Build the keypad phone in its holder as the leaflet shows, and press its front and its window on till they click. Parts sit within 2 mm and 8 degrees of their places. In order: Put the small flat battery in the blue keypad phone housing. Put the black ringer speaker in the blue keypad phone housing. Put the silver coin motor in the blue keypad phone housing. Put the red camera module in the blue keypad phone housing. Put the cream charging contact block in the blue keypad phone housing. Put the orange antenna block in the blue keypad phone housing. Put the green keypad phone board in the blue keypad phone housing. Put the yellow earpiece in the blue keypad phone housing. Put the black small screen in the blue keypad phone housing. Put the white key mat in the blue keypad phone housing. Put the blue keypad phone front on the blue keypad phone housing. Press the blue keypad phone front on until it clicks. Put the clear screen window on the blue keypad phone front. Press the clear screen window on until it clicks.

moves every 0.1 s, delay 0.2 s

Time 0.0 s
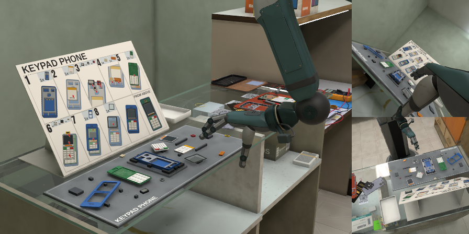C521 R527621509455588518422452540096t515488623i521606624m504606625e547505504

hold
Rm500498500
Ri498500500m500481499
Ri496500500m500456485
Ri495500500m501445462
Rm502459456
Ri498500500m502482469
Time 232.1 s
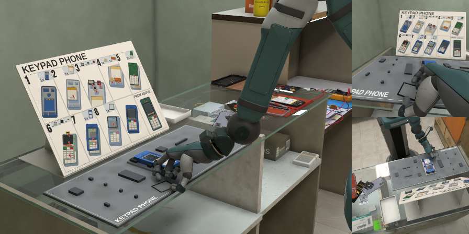C521 R490638492450578463439498579026t516518607i516575608m507544569e570518482

R500489500506495498500
R499490499510491498500
R499494499515487496500
R499496498520483495500
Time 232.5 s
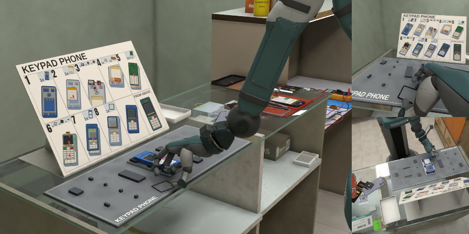C521 R490634492452580465437496577033t515514609i516580610m507544573e573515481

R499498498523480494500
R500499497524479494500
R500499497524479494500
R500498496524479495500
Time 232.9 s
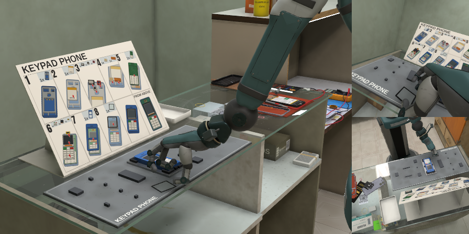C521 R490632492462589476423484562033t515514609i516580610m507544574e576514480

R500499496524478495500
R500500497524478495500
R500500497524478495500
R501500496524478495500
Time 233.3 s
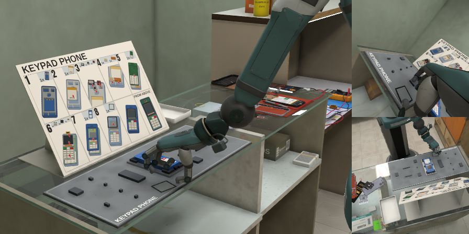C521 R491632492475597502406475523033t515514609i516580610m507544574e577513479

R502501496524478495500
R502501497524478495500
R501501497522479496500
R501501497520482497500
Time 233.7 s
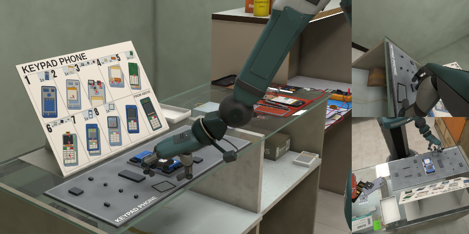C521 R491632492477593528403481484033t515514609i516580610m507544574e577512477

R502501498516486497500
R501501499511490498500
R500500499506495499500
R500500500502498500500
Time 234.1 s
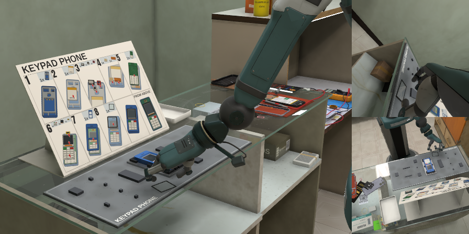C521 R492632491471584546410493457033t515514609i516580610m507544574e577512476

hold
hold
hold
hold
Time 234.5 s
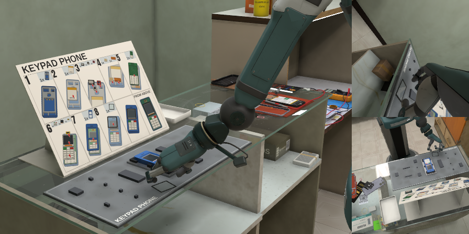C521 R492632491469581550413497450033t515514609i516580610m507544574e577512476

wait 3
R499500501
R497503503501500500500
R496506504
R497509504
R498511502
R499510501
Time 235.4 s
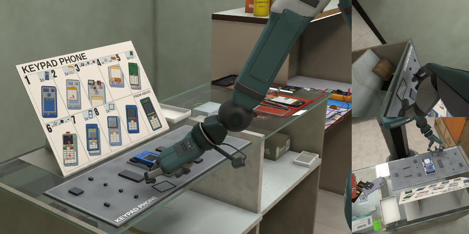C521 R491633492469581551413498451033t515514609i516580610m507544574e575513477

R499507501
R500504501
hold
R500501500
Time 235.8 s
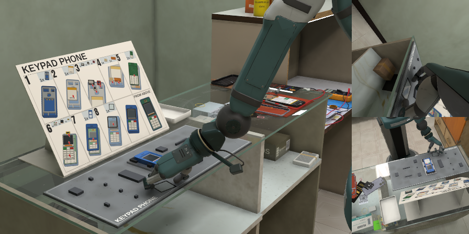C521 R490637493469580551413498451033t515514609i516580610m507544574e572516477

hold
Rt502504498i501495498
R500502500t502505498
hold
R500502499t501504499i500494499
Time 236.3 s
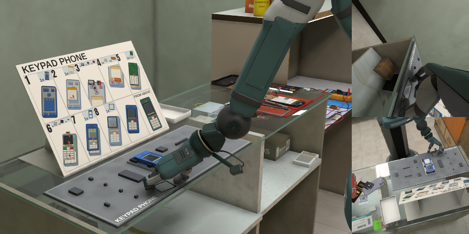C521 R490637493469580551413498451031t515515608i516579609m507544574e572516477

Rt501505500i500495500
Rt501501500i500499500
Rt501503500i500498499m500500499
Rm500500497
hold
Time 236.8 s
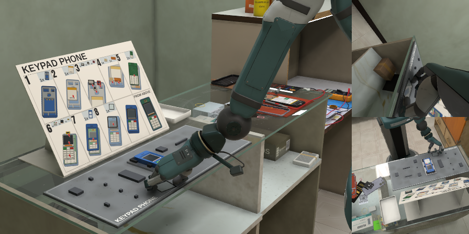C521 R490638493469580551413498451026t515518607i516574608m507544574e571516477

R499501501499501499500t502502499m500500497
R499501501493506496500
R498501501487512494500
R499501502483516493500
R499501502481520493500m500500499
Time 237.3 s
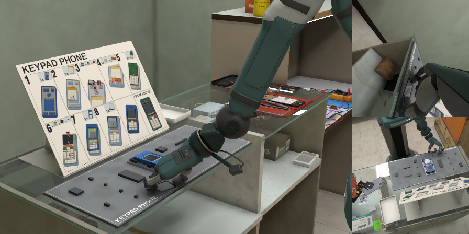C521 R490638493471582550412498452026t515518607i516574608m507544570e571516477

R500501502480522494500
R500501502480524496500
R500501503480525498500
R500501503481525499500
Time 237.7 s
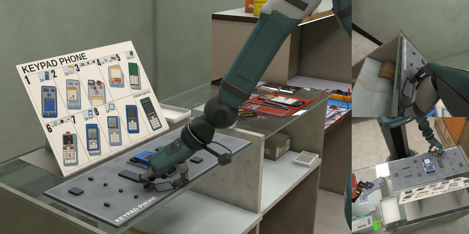C521 R491638493491595530402498479026t516519606i516575607m507544569e572515478

R500501503482525501500t499501500m500500499
R501501503483524503500t500501500
R502502502484523504500
R502501502485521505500t500502500i500498500
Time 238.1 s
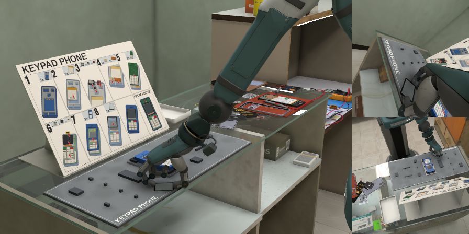C521 R491638492498600504401498515025t516519607i516574607m507544569e572516480

R501501502487519506500t501502500
R501501501489515506500i500499500
R501500501493509503500t501502500i500498500
R500498501
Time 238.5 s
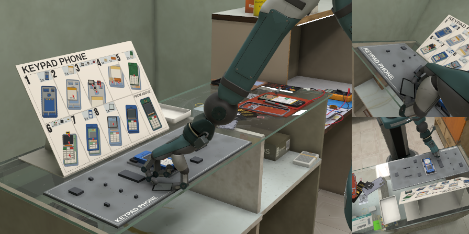C521 R491639492490598483410498545022t515520606i517571607m507544568e572516481

R500495500i500498500
R500492500500500501500t500502500i500498500
R500490501
R499489503t501504500i500496501m500500506
